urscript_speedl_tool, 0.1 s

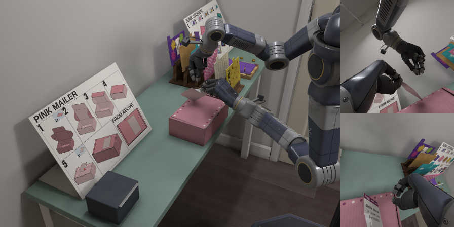R 103 643 1222, 2 98 -18, -37 18 91, 6, tips 15 36 124, 24 57 125, 6 57 125, -10 40 66, -21 39 59. L 128 642 1126, -76 38 54, 31 93 -21, 0, tips 16 -46 122, 23 -51 126, 7 -50 125, -10 -43 56, -22 -42 51. Base. Camera 815, 0 56 83, 100 1 0

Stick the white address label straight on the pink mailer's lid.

speedl(in_tool([0.000, 0.000, 0.000, 0.00, 0.00, 0.00]), a=5) # right
rq_move(239) # right
set_thumb([0.000, 0.000, 0.000]) # right
set_index([0.000, 0.000, 0.000]) # right
set_middle([0.000, 0.000, 0.000]) # right
set_ring([0.000, 0.000, 0.000]) # right
set_little([0.000, 0.000, 0.000]) # right
speedl(in_tool([0.000, 0.000, 0.000, 0.00, 0.00, 0.00]), a=5) # left
rq_move(255) # left
set_thumb([-0.007, 0.009, 0.003]) # left
set_index([-0.002, 0.027, -0.018]) # left
set_middle([0.000, 0.000, 0.000]) # left
set_ring([0.000, 0.000, 0.000]) # left
set_little([0.000, 0.000, 0.000]) # left
set_base([0.000, 0.000, 0.00])
